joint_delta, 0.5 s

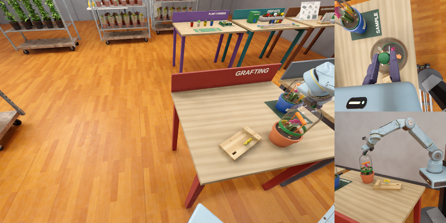R joints 7 38 28 75 -77 66 -120, 736 11 282, 50 -40 -77, -61 -79 1, 23. Torso joints 541. Base. Camera 3 236 680, 54 44 -72, 63 -77 0

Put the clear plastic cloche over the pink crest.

R498513490530486466550494
